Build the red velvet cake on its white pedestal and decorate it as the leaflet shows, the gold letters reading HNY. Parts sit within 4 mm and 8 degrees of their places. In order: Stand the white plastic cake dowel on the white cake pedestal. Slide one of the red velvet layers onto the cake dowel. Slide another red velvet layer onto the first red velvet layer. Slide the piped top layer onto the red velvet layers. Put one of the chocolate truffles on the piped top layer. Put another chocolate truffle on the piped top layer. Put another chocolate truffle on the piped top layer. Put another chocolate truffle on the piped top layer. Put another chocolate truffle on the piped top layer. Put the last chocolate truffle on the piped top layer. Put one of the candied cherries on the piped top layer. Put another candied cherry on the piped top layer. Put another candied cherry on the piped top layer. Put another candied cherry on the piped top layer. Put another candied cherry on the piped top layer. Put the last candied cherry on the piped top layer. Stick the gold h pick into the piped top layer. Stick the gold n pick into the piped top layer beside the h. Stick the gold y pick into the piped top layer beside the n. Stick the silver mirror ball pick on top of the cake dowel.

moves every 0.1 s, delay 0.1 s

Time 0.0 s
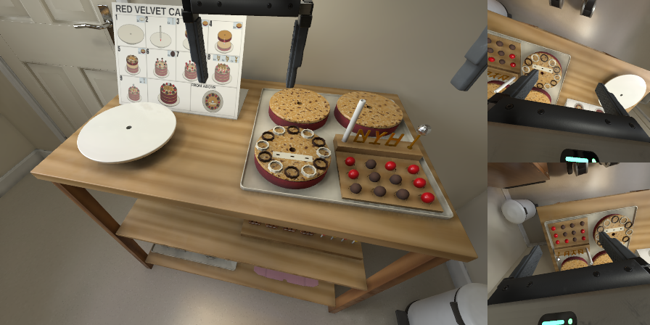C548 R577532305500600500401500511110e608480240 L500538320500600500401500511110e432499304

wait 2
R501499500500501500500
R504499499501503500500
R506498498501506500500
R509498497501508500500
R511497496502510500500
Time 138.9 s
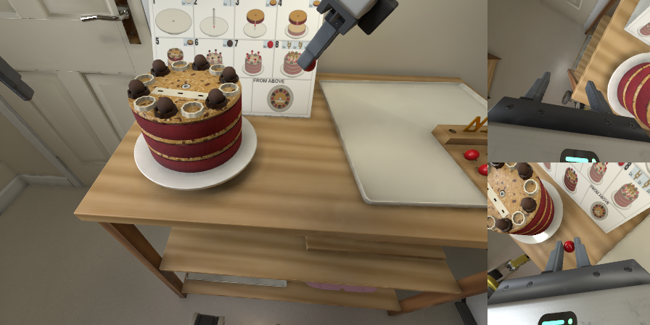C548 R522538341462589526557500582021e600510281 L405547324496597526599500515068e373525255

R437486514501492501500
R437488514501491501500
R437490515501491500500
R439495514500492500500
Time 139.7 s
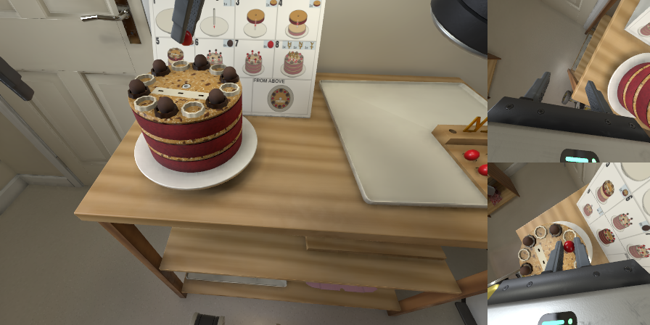C548 R470535352456589516536501593021e544507295 L405547324496597526599500515068e373525255

R491509504501499500500
R497504503
hold
hold
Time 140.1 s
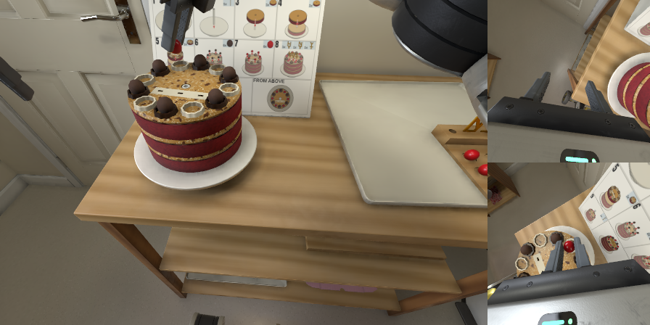C548 R467537353456588516535500594021e541508295 L405547324496597526599500515068e373525255

R501500500
hold
R501501500
R500504500
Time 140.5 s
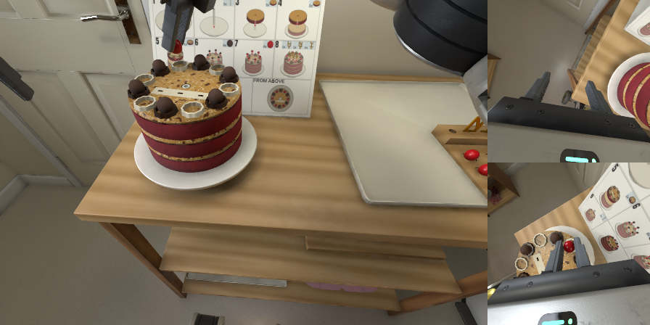C548 R468537353456588517535500593021e541508295 L405547324496597526599500515068e373525255

R500508500
R500512500
R501515500
R501512499
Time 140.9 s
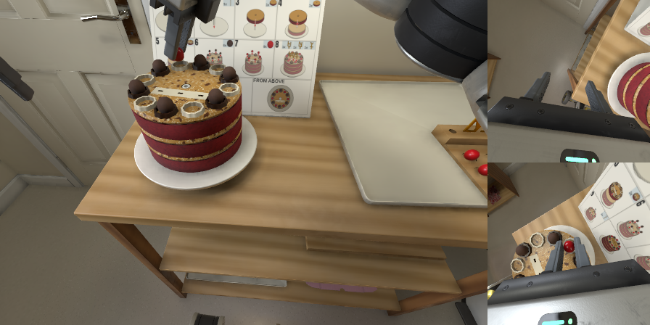C548 R468542353456588517535500593021e544511296 L405547324496597526599500515068e373525254

R500507500500500500509
R500504500
hold
R500501500
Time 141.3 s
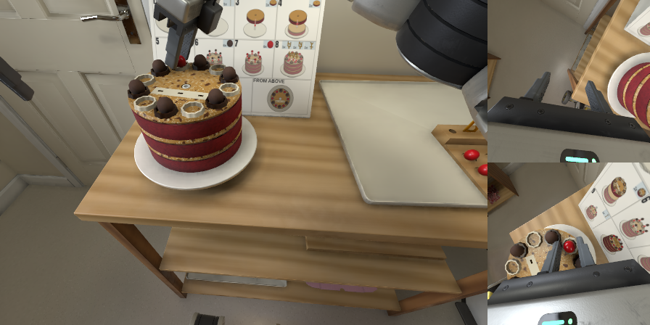C548 R468544353456588517535500593030e545512297 L405547324496597526599500515068e373525255

R500499500
R500494500
R500486500
R504478499500501500500
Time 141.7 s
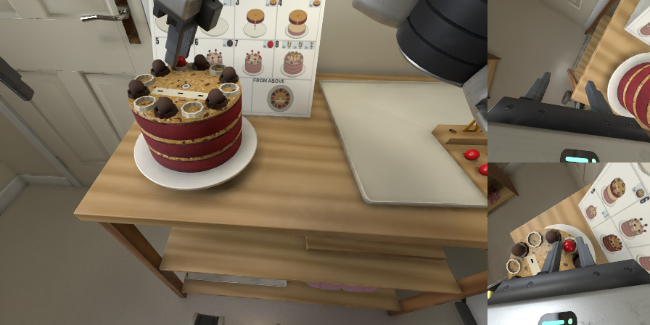C548 R468541353456588517536500593030e544510296 L405547324496597525599500515068e373525254

R510473498500503500500
R523475496500508500500
R536482494500512500500
R550492492500517500500
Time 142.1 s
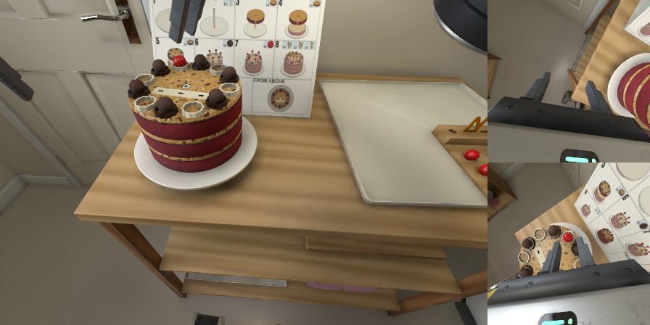C548 R475532351458588520543500590030e548506295 L405547324496597526599500515068e373525255

R560501489500522500500
R565508488500524500500e565493484
R567511488499525500500
R567514488499525500500
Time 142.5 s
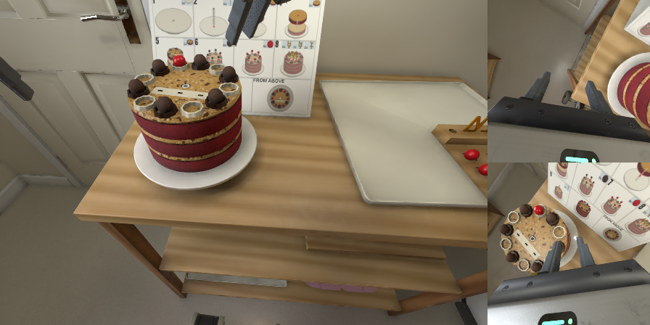C548 R505533346468588535574500567030e582501289 L404546324496597526599500515068e373525255

R567515488499524500504
R567516487499524500500
R568516487499524499500
R568517487499524499500e539507467
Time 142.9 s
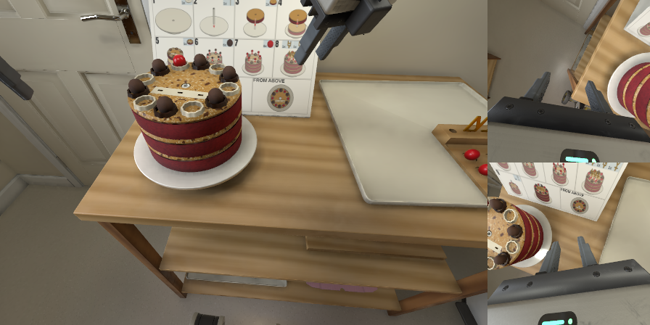C548 R535540340483588544593500536034e603504276 L405546324496597526599500515068e373525255

R567517487500524500500e535508465
R566519487500524500500
R566520487499523499500
R566522486499523499500
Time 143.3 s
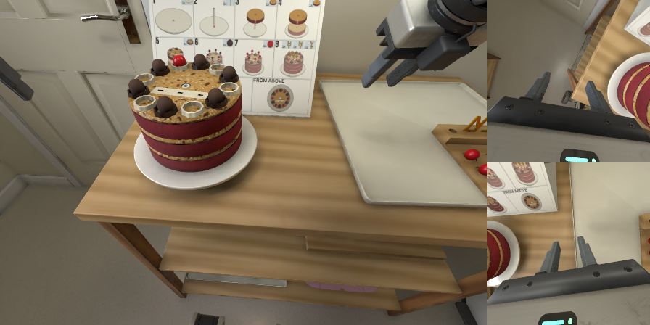C548 R560547335497588547600501505034e615508265 L404547324496597525599500515068e373525255

R565523486500523499500
R564524486500523500500
R563526486499523500500e514515468
R563528486499523499500
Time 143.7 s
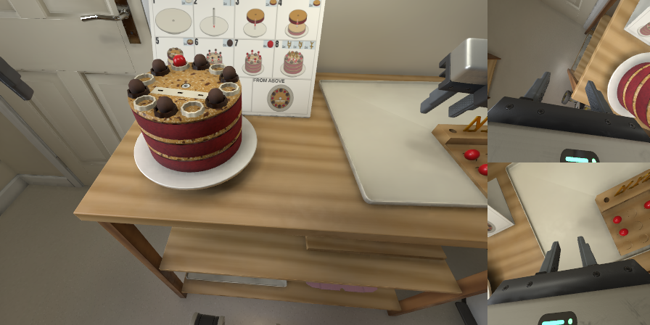C548 R593559328515588544594501466034e626518246 L405546324496597526599500515068e372525255

R562529486500523499500
R558531486500522500500
R552529488500519500500
R539522491500513499500
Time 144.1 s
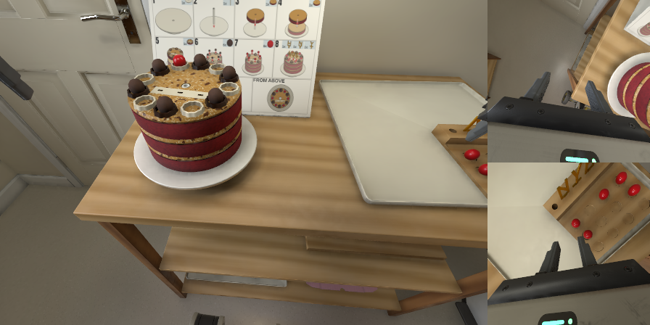C548 R615571323527589538580501440034e629524237 L404546324496597526599500515068e372525255

R525514494500508499500
R512506497
R503502499500501500500
hold
